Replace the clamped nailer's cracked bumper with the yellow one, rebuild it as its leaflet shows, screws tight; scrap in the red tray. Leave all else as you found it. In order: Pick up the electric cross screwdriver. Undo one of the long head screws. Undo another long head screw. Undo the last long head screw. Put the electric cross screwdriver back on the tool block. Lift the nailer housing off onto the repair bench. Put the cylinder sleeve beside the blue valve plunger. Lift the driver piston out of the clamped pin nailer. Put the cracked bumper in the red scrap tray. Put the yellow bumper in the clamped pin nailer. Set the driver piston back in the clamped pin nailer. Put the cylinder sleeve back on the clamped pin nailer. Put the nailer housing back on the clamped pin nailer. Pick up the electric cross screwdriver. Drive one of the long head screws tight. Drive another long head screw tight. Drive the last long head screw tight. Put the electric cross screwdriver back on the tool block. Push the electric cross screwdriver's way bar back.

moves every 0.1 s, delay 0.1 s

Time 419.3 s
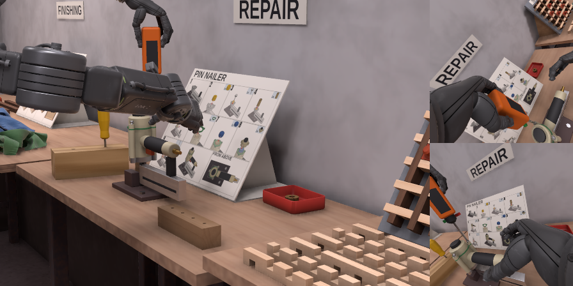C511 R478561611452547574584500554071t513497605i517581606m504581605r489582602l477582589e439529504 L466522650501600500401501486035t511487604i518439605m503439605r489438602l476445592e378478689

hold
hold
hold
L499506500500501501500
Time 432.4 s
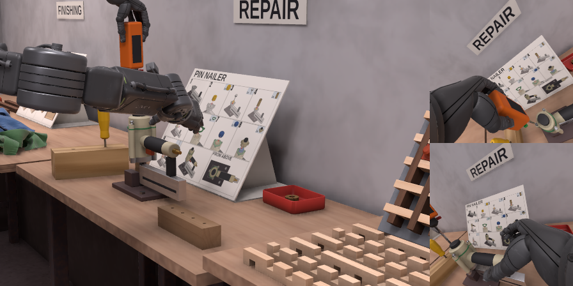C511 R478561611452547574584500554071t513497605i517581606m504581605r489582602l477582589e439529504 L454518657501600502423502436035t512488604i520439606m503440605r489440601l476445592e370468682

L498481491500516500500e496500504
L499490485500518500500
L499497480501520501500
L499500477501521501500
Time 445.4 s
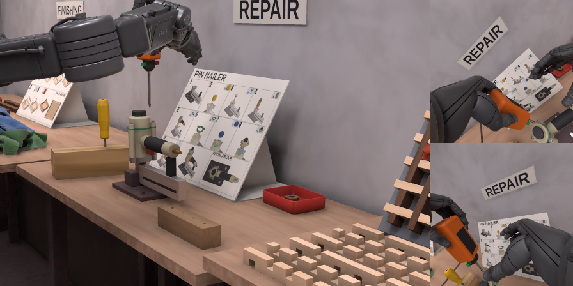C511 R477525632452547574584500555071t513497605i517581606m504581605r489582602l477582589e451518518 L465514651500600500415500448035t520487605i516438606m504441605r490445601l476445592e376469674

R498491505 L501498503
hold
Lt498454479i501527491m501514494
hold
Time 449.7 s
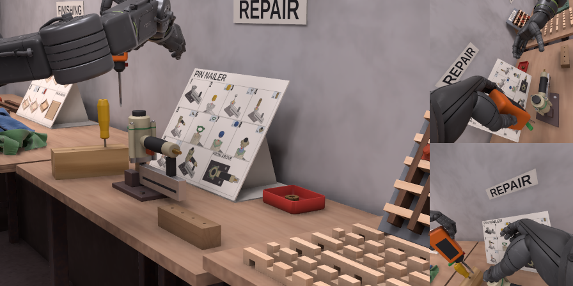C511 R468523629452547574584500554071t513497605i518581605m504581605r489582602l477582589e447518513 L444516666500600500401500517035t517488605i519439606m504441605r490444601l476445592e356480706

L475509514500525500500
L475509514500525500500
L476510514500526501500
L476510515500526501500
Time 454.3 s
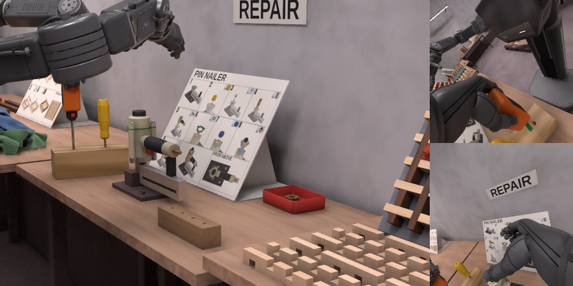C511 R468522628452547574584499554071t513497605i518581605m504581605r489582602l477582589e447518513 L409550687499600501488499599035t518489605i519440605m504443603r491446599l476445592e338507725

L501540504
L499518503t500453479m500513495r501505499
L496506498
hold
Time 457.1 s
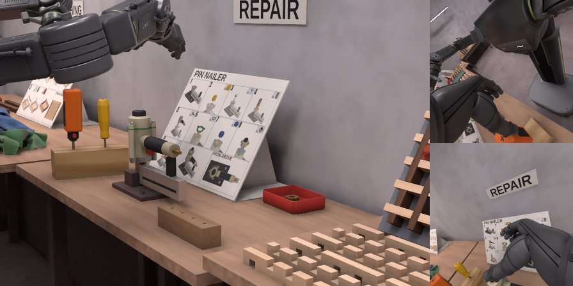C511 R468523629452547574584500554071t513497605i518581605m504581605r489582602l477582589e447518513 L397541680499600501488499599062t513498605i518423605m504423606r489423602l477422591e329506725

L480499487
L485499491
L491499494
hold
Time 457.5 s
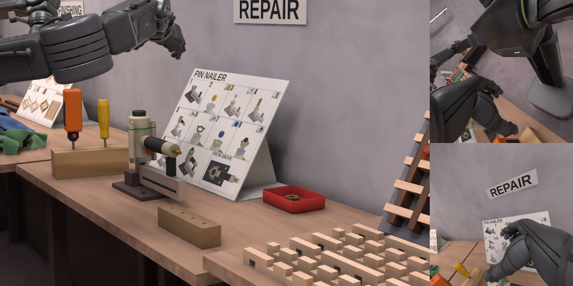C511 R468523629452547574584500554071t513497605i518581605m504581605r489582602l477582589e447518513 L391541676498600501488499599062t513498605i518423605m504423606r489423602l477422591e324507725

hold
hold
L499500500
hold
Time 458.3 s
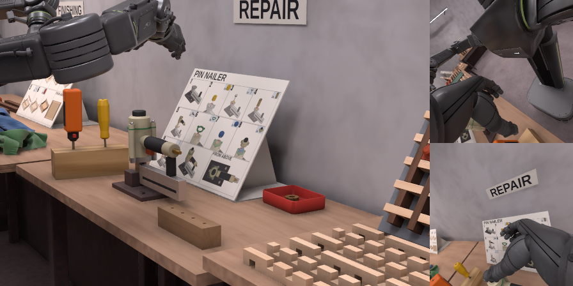C511 R468523629452547574584500554071t513497605i518581605m504581605r489582602l477582589e447518513 L391541676498600501488499599062t513498605i518423605m504423606r489423602l477422591e323507725

hold
hold
hold
hold
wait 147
done
